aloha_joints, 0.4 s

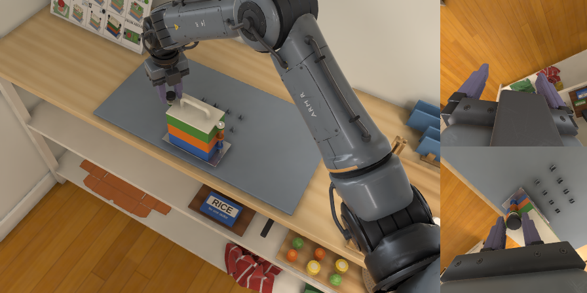R joints -20 130 -55 78 -11 49 4, 244 -790 1022, 0 0 -100, -99 -16 0, 32. L joints 20 -6 -56 93 37 -113 21, 385 -75 833, 0 0 -100, 0 -100 0, 94. Torso joints 418. Base. Camera 360 -93 1794, -20 -53 -82, -95 32 2
[0.348, -0.099, -0.981, 1.618, 0.640, -1.968, 0.364, 1.00, -0.351, 2.270, -0.963, 1.362, -0.200, 0.856, 0.065, 0.35, 0.418, 0.000, 0.000, 0.000]

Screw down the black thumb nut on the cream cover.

[0.348, -0.099, -0.980, 1.618, 0.640, -1.968, 0.363, 1.00, -0.354, 2.271, -0.966, 1.363, -0.190, 0.855, 0.038, 0.35, 0.418, 0.000, 0.000, 0.000]
